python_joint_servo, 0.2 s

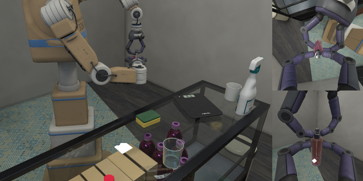R joints 26 0 -16 63 -70 7 91, 399 73 141, 10 99 -1, 99 -10 -1, 23, tips 0 -22 130, 0 18 130. L joints 121 -8 -134 89 -42 31 -151, 397 68 161, 0 0 -100, -94 -34 0, 16, tips 0 18 129, 0 -15 130. Torso joints 629. Camera 170 -1243 585, 16 88 -45, 99 -17 2
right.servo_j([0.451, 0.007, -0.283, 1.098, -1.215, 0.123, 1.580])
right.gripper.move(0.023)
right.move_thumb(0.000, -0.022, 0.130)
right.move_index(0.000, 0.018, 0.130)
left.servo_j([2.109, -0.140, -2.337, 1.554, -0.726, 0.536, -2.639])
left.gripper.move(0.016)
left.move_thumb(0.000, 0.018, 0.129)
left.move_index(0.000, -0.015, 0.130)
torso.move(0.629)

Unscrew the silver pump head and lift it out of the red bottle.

right.servo_j([0.451, 0.007, -0.283, 1.099, -1.215, 0.122, 1.580])
right.gripper.move(0.008)
right.move_thumb(0.000, -0.003, 0.118)
right.move_index(0.000, -0.011, 0.110)
left.servo_j([2.129, -0.162, -2.379, 1.555, -0.667, 0.555, -2.849])
left.gripper.move(0.017)
left.move_index(0.000, -0.016, 0.130)
